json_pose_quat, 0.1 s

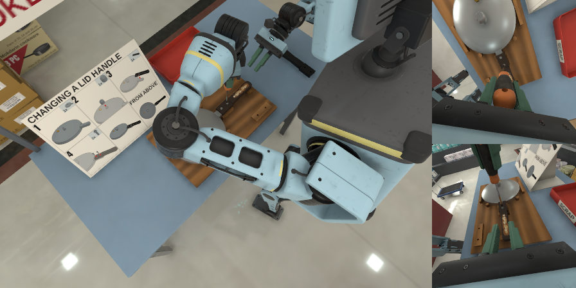R 378 -98 127, 15 83 -53, 98 -18 1, 20. L 400 44 198, -1 0 -100, 67 -74 -1, 33. Base. Camera 147 487 952, 20 -29 -94, -83 -56 0
{"right": {"position": [0.378, -0.098, 0.127], "rotation": [0.308, -0.671, -0.563, -0.372], "gripper": 0.020}, "left": {"position": [0.400, 0.044, 0.198], "rotation": [0.003, -0.932, -0.362, 0.003], "gripper": 0.033}, "base": [0.000, 0.000, 0.000]}

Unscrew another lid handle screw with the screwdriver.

{"left": {"position": [0.400, 0.044, 0.200], "gripper": 0.000}}
